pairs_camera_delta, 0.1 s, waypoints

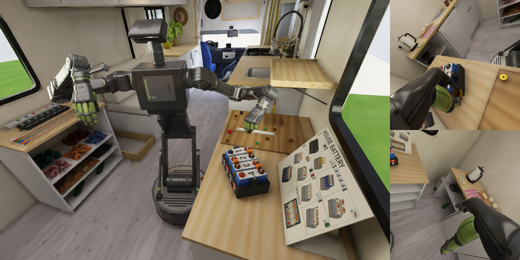R -423 -62 754, 6 83 56, 32 51 -80, 96, tips 15 -12 123, 21 106 124, 4 106 125, -13 107 122, -28 104 102. L 299 4 970, 7 82 56, 80 -38 46, 9, tips 15 -30 124, 15 -63 125, 7 -45 62, -10 -43 56, -22 -42 51. Base. Camera 726, -7 -83 -56

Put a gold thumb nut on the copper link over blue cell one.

R: position x=+0 y=+0 z=+0 rotation rx=+0.1 ry=+0.0 rz=-0.1 thumb thumb_x=+0 thumb_y=+0 thumb_z=+0 | L: position x=-6 y=-1 z=-24 rotation rx=+0.0 ry=+4.1 rz=+2.9 grip=-9 thumb thumb_x=+1 thumb_y=-14 thumb_z=-4 index index_x=+2 index_y=+14 index_z=-5 middle middle_x=+0 middle_y=+0 middle_z=+0 ring ring_x=+0 ring_y=-1 ring_z=+0 little little_x=+0 little_y=+0 little_z=+1 | base forward=+0 left=+0 turn_left=+0.0
